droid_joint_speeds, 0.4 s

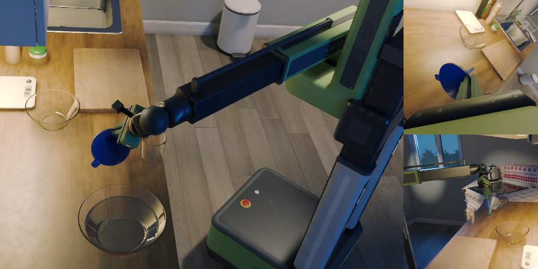R joints -79 325 -44 -97 46, 373 769 164, 65 -24 -72, 30 -79 54, 6. Torso joints 757. Camera -411 1696 1265, 36 -66 -66, -80 -58 14

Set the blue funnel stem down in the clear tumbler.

[-0.03, 0.001, -0.10, -0.02, 0.02, 1.00, -0.002]
